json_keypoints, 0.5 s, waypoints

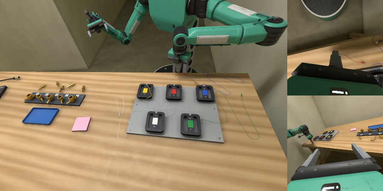R 574 -228 184, 39 91 -16, 90 -41 -14, 110. L 435 333 41, -6 -4 -100, -20 98 -3, 0. Camera 1005 723 586, -40 -55 -74, -71 70 -13
{"right": {"points": [527.2, -337.3, 203.4, 515.5, -201.6, 193.8, 632.5, -255.2, 175.1]}, "left": {"points": [441.7, 338.4, 160.5, 433.1, 342.9, 40.5, 437.1, 323.3, 41.1]}}

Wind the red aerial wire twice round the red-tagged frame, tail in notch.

{"right": {"points": [526.9, -337.6, 203.3, 515.2, -201.9, 194.0, 632.2, -255.4, 175.2]}, "left": {"points": [480.4, 295.2, 159.8, 474.4, 304.5, 39.9, 485.2, 286.4, 39.8]}}
